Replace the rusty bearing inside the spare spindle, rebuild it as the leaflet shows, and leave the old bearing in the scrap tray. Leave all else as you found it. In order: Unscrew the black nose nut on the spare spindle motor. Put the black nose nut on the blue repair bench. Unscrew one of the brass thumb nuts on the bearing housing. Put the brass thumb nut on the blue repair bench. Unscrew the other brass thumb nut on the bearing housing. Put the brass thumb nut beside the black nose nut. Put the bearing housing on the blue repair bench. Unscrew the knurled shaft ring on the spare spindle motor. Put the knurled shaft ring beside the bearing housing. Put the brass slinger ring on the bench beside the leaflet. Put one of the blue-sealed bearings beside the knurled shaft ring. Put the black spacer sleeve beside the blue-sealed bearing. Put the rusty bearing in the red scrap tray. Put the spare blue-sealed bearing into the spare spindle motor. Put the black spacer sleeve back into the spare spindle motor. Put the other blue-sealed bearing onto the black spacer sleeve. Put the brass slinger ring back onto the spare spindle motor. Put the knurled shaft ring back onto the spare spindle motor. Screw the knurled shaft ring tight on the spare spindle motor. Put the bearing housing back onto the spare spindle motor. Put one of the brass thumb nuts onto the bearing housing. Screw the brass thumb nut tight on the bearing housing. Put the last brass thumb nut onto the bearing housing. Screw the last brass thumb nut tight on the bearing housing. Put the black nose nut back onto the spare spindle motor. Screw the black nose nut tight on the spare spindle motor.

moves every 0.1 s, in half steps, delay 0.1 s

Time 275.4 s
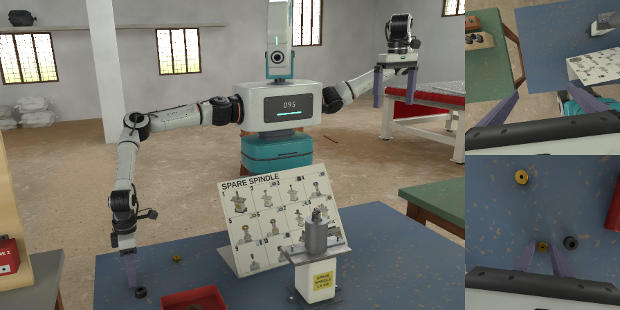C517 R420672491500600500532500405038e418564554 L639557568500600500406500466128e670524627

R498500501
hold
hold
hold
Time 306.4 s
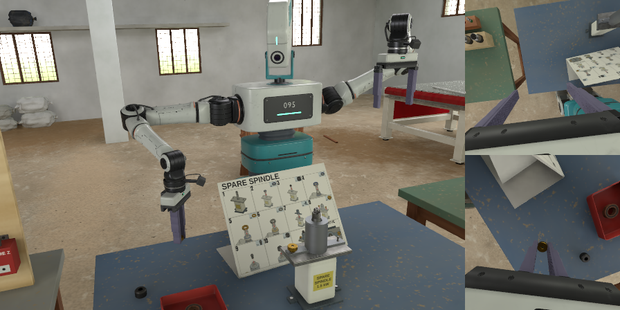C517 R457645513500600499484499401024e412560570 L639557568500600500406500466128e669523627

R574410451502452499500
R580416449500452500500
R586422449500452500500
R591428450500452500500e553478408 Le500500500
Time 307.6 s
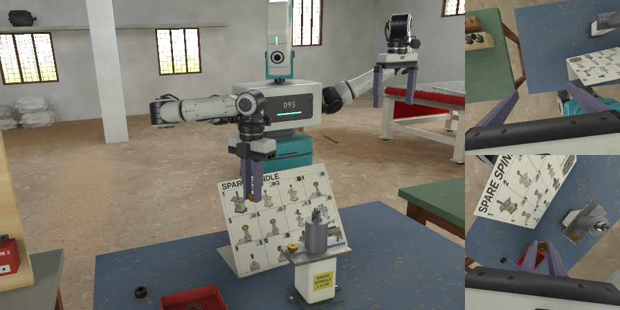C517 R519601483499600501580501441024e456546520 L639557568500600500406500466128e669523627

R615462471497452499500
R618466474497452499500
R620474480497454499500
R622484486497454499500
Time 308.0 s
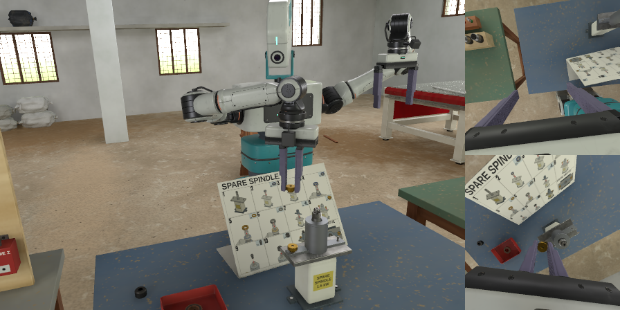C517 R545594477500600501596501473024e482542514 L639557568500600500406500466128e669523627

R618498491497454499500
R607514497497458499500
R582532499497464499500
R552552499497470499500
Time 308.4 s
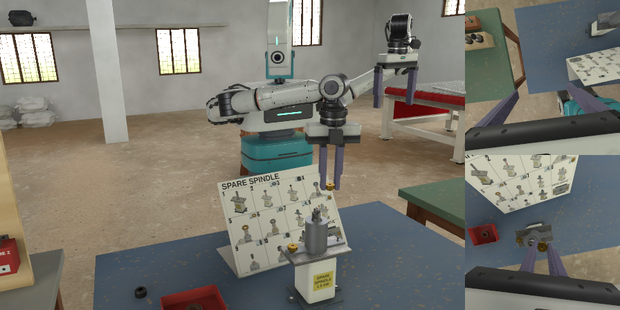C517 R568596477500600500600500505024e506543516 L640557568500600500406500466128e669523627

R525572500499470498500
R508592499499464498500
R499600498500462500500
R500596500500464500500
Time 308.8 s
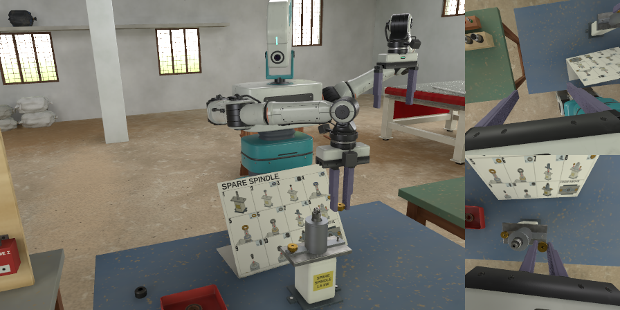C517 R571615477500600500595500531024e507552515 L639557568500600500406500466128e669523627

R500576500500472500500
R500552500500482500500
R499530498500490500500
hold
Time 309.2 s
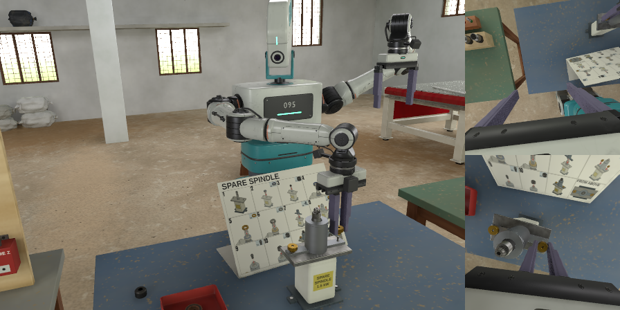C517 R571628477500600500589500545024e507559514 L639557568500600500406500466128e669523628

R500502500
hold
hold
R498506501
R498512501
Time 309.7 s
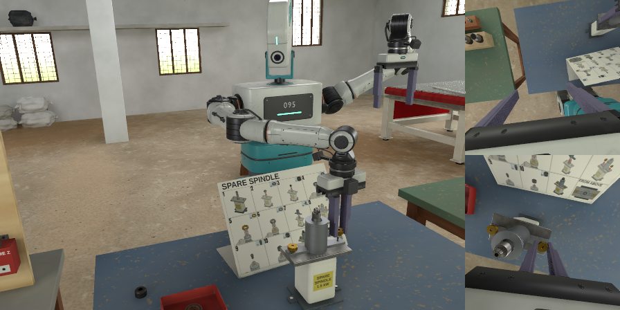C517 R571628477500600500589500545024e506559514 L639557568500600500406500466128e669523628

R500514500
R500512500
R500512500
R500512500
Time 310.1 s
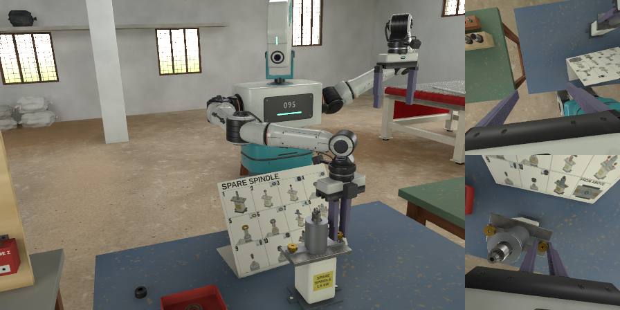C517 R571632477500600500589500545024e506560514 L639557568500600500406500466128e669523628

hold
hold
hold
R500504500500550500500
R500504500498600501500
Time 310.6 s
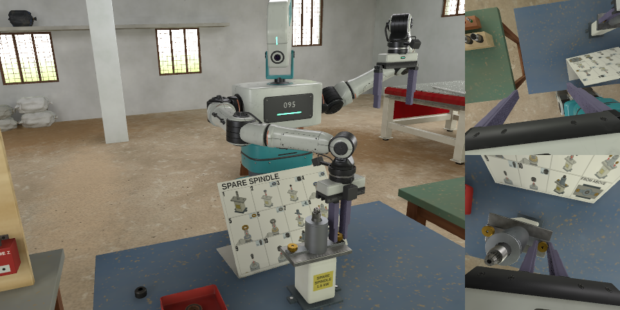C517 R571632477500600500591500541024e506561514 L639557568500600500406500466128e669523627

R500504500498618501500
R500504500499618498500
R500504500499618498500e497494499 Le499500498
R500504500500620500500
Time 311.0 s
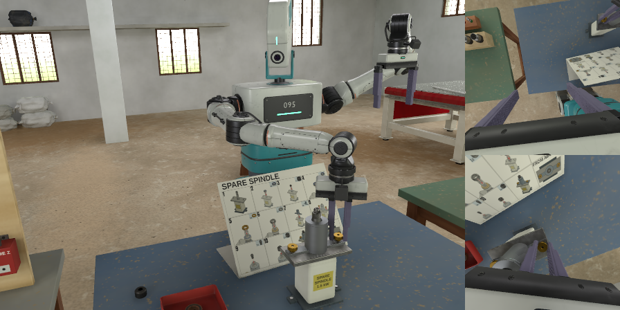C517 R571632477500600500590500457024e506560514 L639557568500600500406500466128e669523627

R500504500500620500500
R500504500500620500500
R498504501499620498500
R498504501499620498500
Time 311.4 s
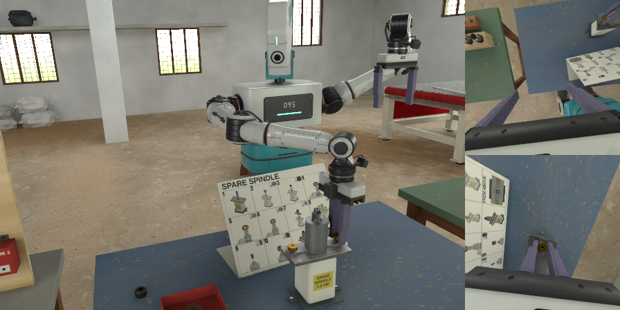C517 R571632477500600500523500403024e506560514 L639557568500600500406500466128e669523627

R498504501500620500500
R500504500500620500500
R498504501500620500500
R498504501500620500500
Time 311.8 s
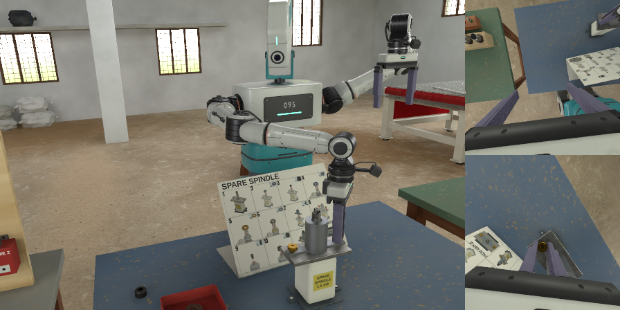C517 R571632477500600500438500422024e506560514 L639557568500600500406500466128e669523627

R498504501500620500500
R498504501500620500500
R500504500500620500500
R500504500500620500500
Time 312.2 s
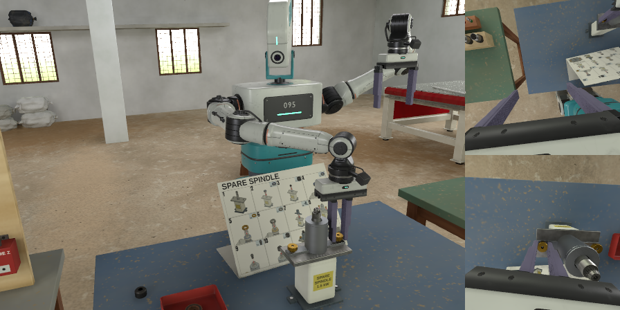C517 R571632477500600500400500500024e506559514 L639557568500600500406500466128e669523627

R500504500500620500500
R500504500500620500500
R500504500499620498500
R500504500499612498510
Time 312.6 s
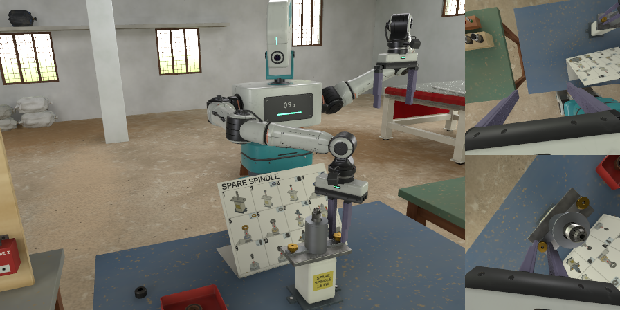C517 R571632477500600500437500578024e506559514 L639557568500600500406500466128e669523627

R500504500500570500500
R500504500500526500500
hold
R500500500500492500500
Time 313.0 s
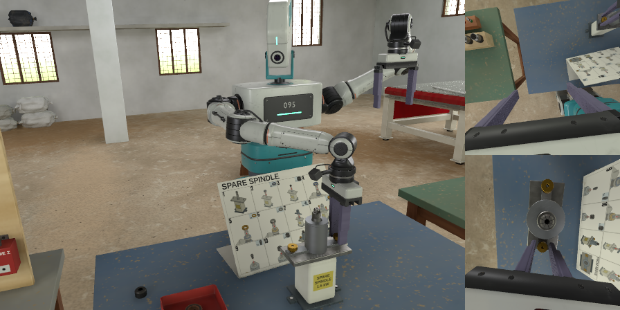C517 R571633477500600500475500597034e506559514 L640557568500600500406500466128e669523627

R500500500500450500500
R500500500500406500500
R500500500500386500500
R500500500500382500500
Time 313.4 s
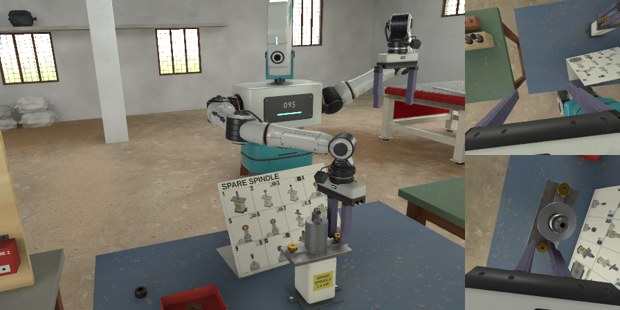C517 R571633477500600500433500575034e506560514 L639557568500600500406500466128e669523627

R500500500500382500500
R500498500500382500500
R500498500500382500500
R500500500500382500500
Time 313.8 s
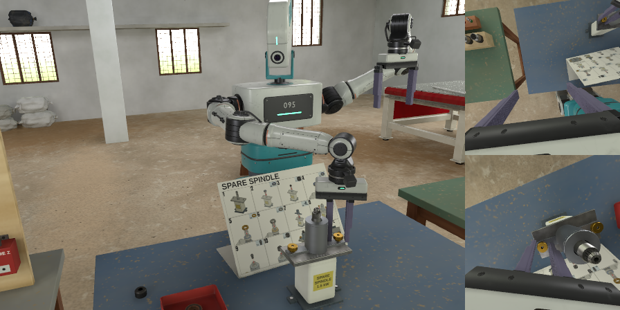C517 R571632477500600500400500495034e506560514 L639557568500600500406500466128e669523627

R500500500500382500500
R500500500500382500500
R500500500500382500500
R500500500500382500500
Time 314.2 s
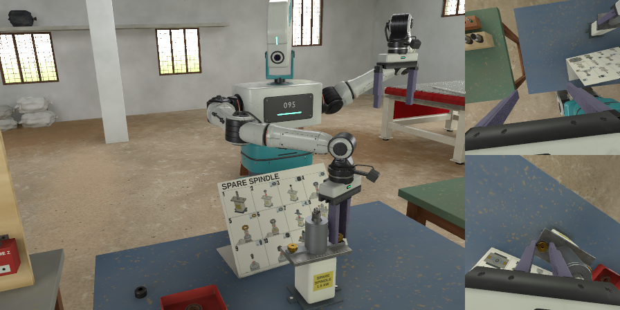C517 R571633477500600500442500419034e506560514 L639557568500600500406500466128e669523627

R500498500500382500500
R500500500500382500500
R500500500500382500500
R500500500500382500500
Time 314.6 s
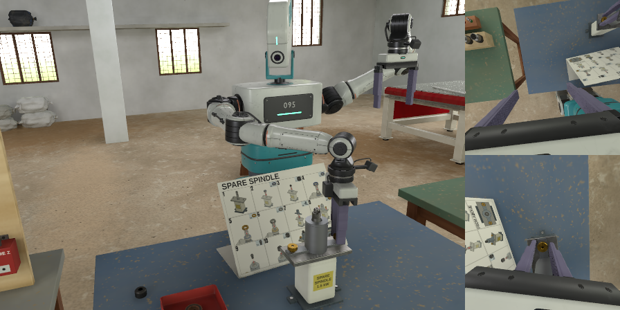C517 R571632477500600500527500404034e506561514 L639557568500600500406500466128e669523627

R500498500500382500500
R500500500501382502500
R500500500500382500500
R500500500500382500500
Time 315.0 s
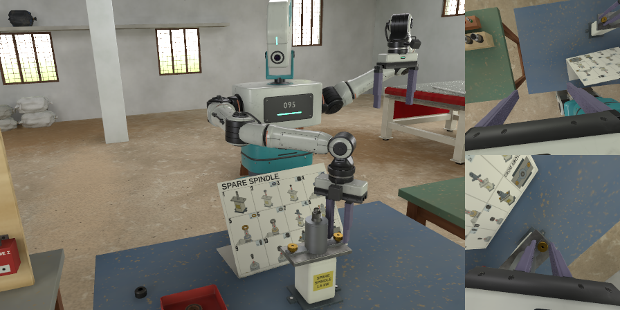C517 R571632477500600500592500461034e506561514 L639557568500600500406500466128e669523627

R499500498498382501500
R500500500500390500466
R500500500500432500500
hold
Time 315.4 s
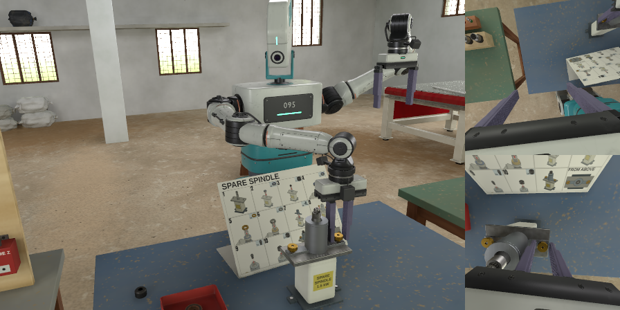C517 R571632477500600500592500540034e506561514 L639557568500600500406500466128e669523627

hold
R500500500500508500500
R500500500500550500500
R500500500500594500500
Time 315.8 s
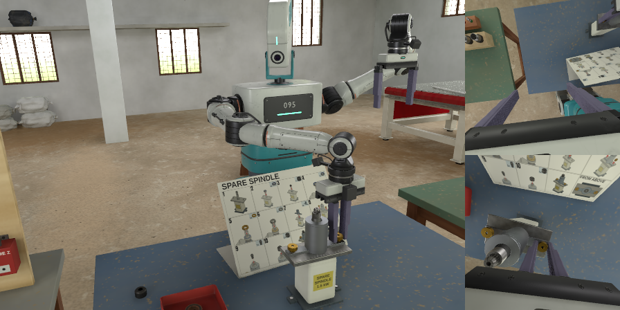C517 R571632477500600500593500537025e506561514 L639557568500600500406500466128e669523627

R500500500500614500500
R500500500500618500500e502492499
R500500500500618500500
R500500500500618500500
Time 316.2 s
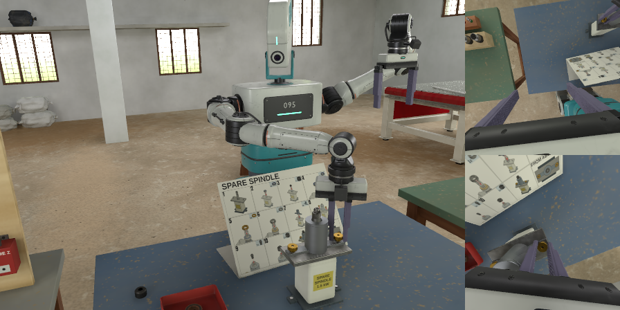C517 R571632477500600500589500455025e506560514 L639557568500600500406500466128e669524627

R500500500500620500500
R498500501500620500500
R498500501500618500500
R498500501500618500500
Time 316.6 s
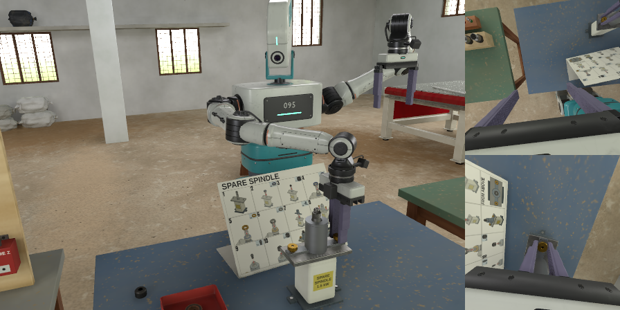C517 R571632477500600500520500402025e506560514 L640557568500600500406500466128e669524627

R500500500500618500500
R500500500500618500500
R500500500500618500500
R498500501500618500500
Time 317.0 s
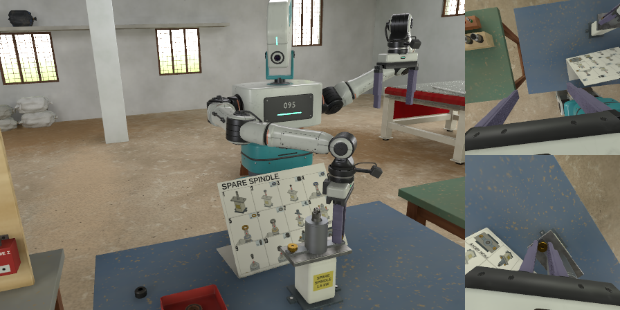C517 R571632477500600500436500423025e506560514 L639557568500600500406500466128e669523627

R498500501500620500500
R498500501500620500500
R500500500500618500500
R500500500500618500500
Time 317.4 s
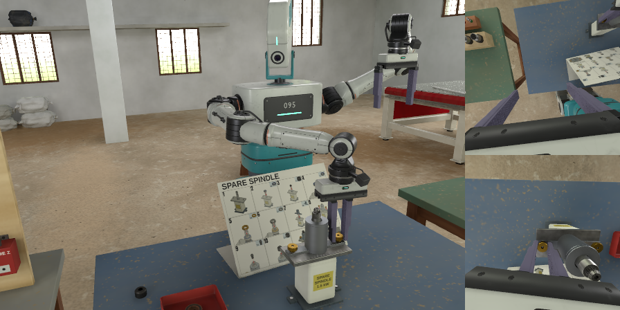C517 R571632477500600500400500502025e506560514 L640557568500600500406500466128e669523627

R500500500498618501500
R500500500498618501500
R500500500500618500500
R500500500500612500500
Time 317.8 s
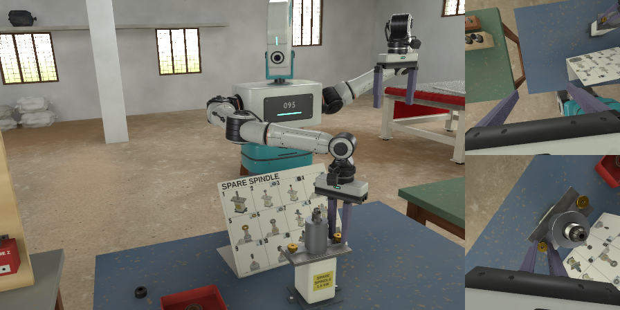C517 R571632477500600500439500579025e506559514 L639557568500600500406500466128e669523627

R500500500500570500500
hold
hold
R500500500500500500500
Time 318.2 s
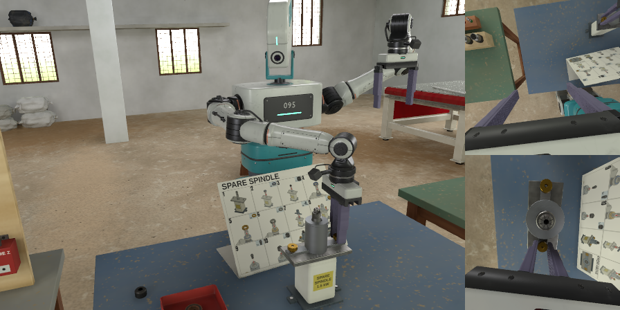C517 R571632477500600500476500597025e506559514 L639557568500600500406500466128e669524627

R500500500500500500510
hold
hold
hold
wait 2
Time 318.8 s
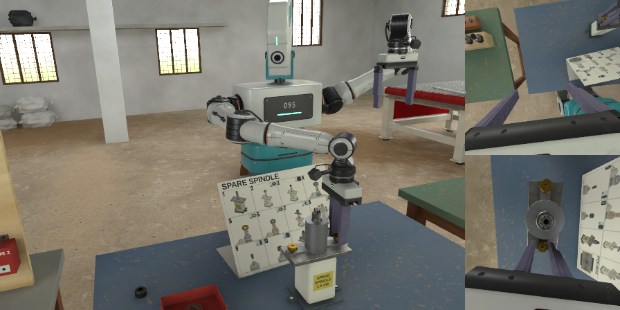C517 R571632477500600500476500597035e506559514 L639557568500600500406500466128e669524627

R500500500500492500500
R500500500500450500500
R500500500500406500500
R500500500500386500500
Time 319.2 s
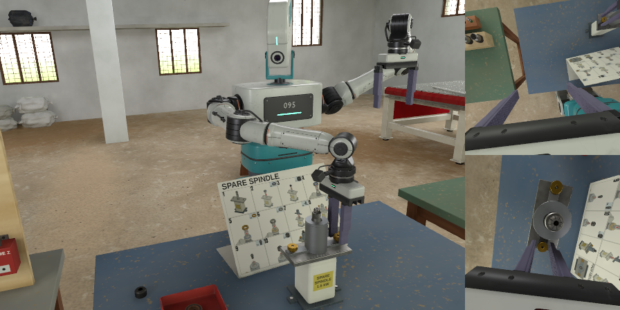C517 R571632477500600500443500582035e506559514 L639557568500600500406500466128e669524627

R500500500500382500500
R498500501500382500500
R498500501500382500500
R500500500500382500500
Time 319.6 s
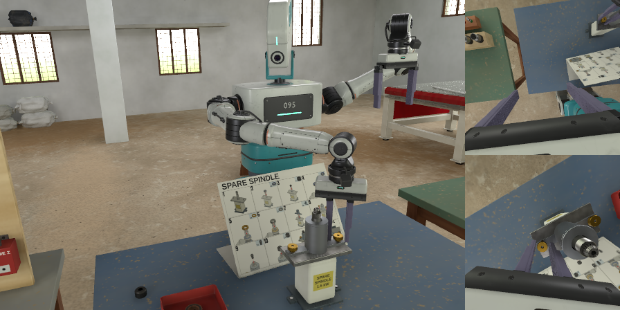C517 R571632477500600500400500507035e506560514 L639557568500600500406500466128e669524627

R500500500500382500500
R500500500500382500500
R500500500500382500500
R500500500500382500500
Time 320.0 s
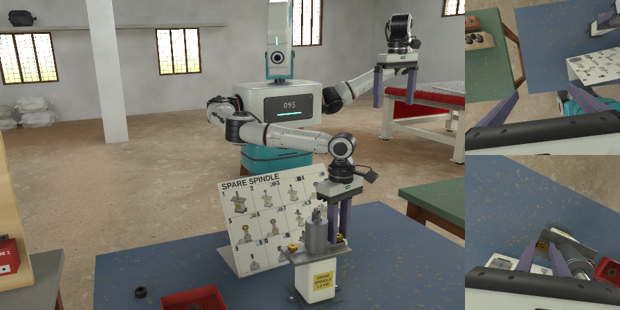C517 R571632477500600500432500427035e506560514 L639557568500600500406500466128e669524627

R500500500500380500500
R500500500500380500500
R500500500500382500500
R500500500500382500500
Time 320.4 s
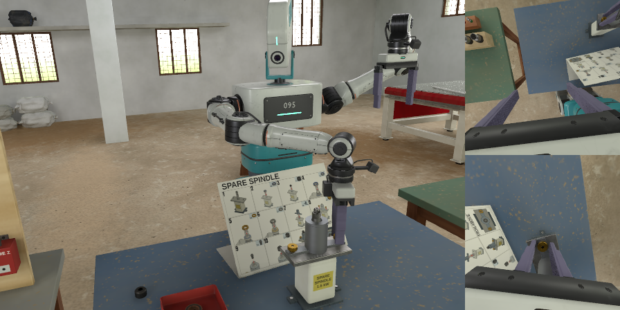C517 R571632477500600500515500401035e505561514 L639557568500600500406500466128e669524627

R500500500501382502500
R500500500501382502500
R502500499500382500500
R500500500500382500500
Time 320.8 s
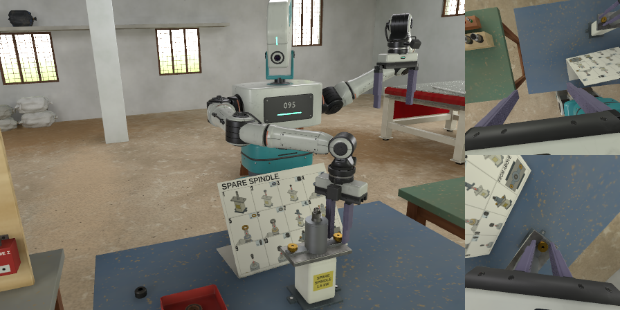C517 R571632477500600500587500450035e506561514 L640557568500600500406500466128e669524627

R500500500500382500500
R500500500500382500500
R500500500500390500465
R500500500500430500500
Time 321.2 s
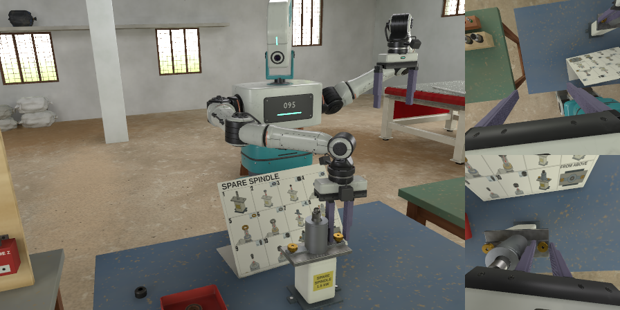C517 R571632477500600500594500534035e505561514 L639557568500600500406500466128e669524627

hold
hold
hold
hold
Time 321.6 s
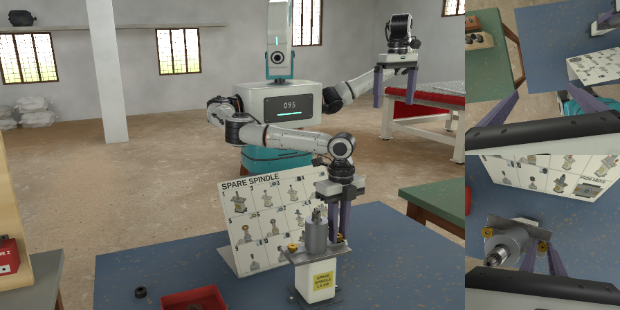C517 R571632477501600500590500544025e505561514 L639557568500600500406500466128e669524627

R500500500501508502500
R500500500501550502500
R500500500500594500500
R499500498498614501500e500492500
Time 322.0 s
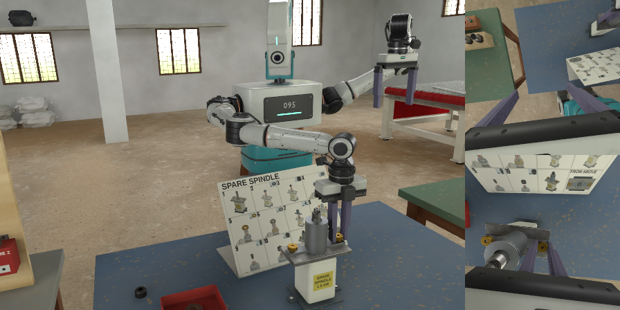C517 R571632477500600500600500509024e506561514 L639557568500600500406500466128e669524627

R499500498500618500500
R499500498500618500500
R499500498500618500500
R497500499500618500500
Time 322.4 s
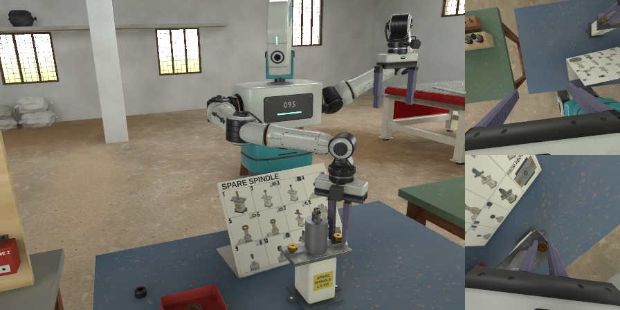C517 R571632477500600500570500428024e506560514 L639557568500600500406500466128e669523627

R498500501500620500500
R498500501500620500500
R498500501500618500500
R498500501500618500500
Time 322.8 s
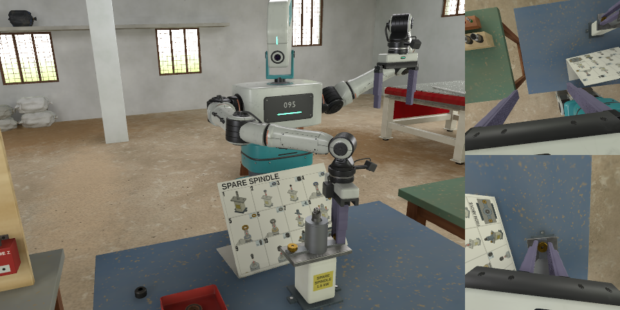C517 R571633477500600500487500401024e506560514 L640557568500600500406500466128e669523627

R498500501500618500500
R498500501500618500500
R498500501500620500500
R498500501500620500500
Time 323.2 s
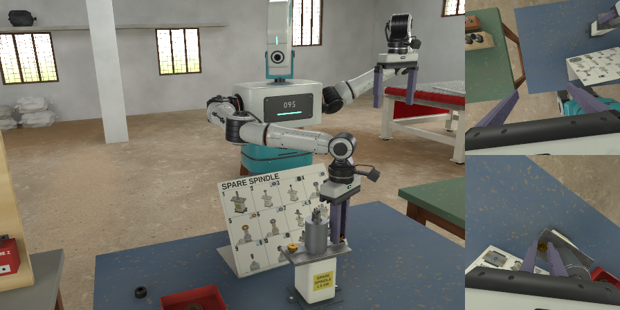C517 R571633477500600500414500449024e506560514 L640557568500600500406500466128e669523627

R498500501500618500500
R498500501500618500500
R498500501500618500500e500492500 Le500502500
R500502500500618500500
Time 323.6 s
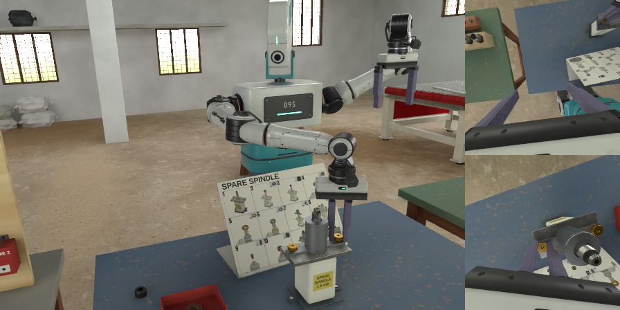C517 R571633477500600500406500535024e506559514 L640557568500600500406500466128e669523627

R500502500500618500500
R500502500500618500500
R500502500500610500510
R500502500500570500500
